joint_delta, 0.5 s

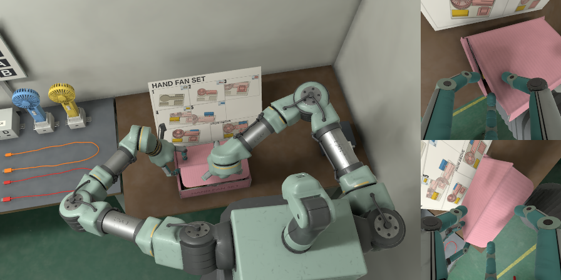R joints 97 -10 -106 111 -138 97 90, 371 132 1039, 34 3 -94, -93 -9 -35, 94, tips 0 -55 147, 48 27 147, -47 27 147. L joints 52 63 -66 107 -113 80 -57, 434 274 954, 3 -42 -91, 32 -85 41, 44, tips 0 31 147, 26 -15 146, -26 -14 147. Torso joints 487. Base. Camera -180 218 2299, 46 -5 -89, -10 -99 0

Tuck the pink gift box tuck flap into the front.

R498495503495502507511501t500499500i500501500m500500500 L500500499500499499501484t500496499i500500500m502502499 B500500500
